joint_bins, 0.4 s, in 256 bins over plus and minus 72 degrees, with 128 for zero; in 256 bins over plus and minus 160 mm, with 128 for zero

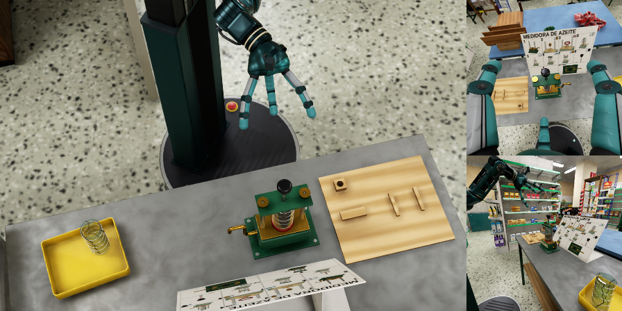R joints 72 -8 143 52 -73 106, 308 -317 419, 45 -62 -64, -88 -18 -44, 148, tips 0 -85 153, 73 42 153, -73 42 152. Torso joints 841. Base. Camera 599 -1050 1668, -23 42 -88, 90 42 -4

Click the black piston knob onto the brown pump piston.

done
